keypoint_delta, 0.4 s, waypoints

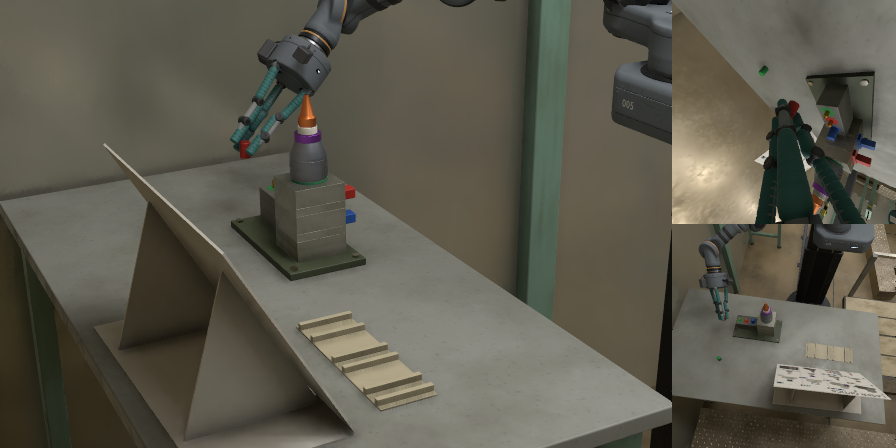R -168 583 1813, -56 65 -52, 47 76 44, 22. Camera 719, -1 38 93, 100 2 0

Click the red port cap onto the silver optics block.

R521492460581515460551481446
